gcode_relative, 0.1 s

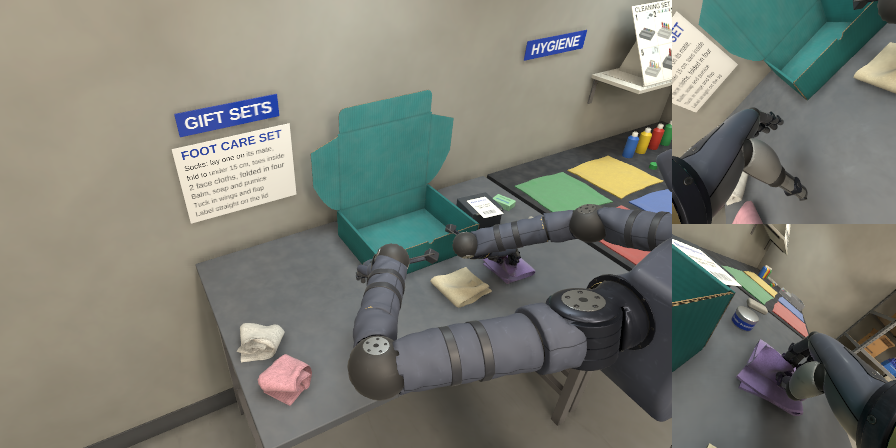R 587 -125 844, 2 -40 -91, 5 -91 41, 3, tips 16 43 121, 21 61 125, 4 60 124, -12 57 122, -28 59 110. L 512 342 964, 0 0 -100, -99 16 0, 96, tips 15 13 123, 21 -106 124, 4 -106 125, -13 -107 121, -27 -101 104. Base. Camera -255 775 1809, 75 -31 -58, -41 -91 -3

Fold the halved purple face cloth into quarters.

T1 G91 G1 X0.2 Y0.3 Z-0.3 A0.0 B0.0 C0.0 S0.0
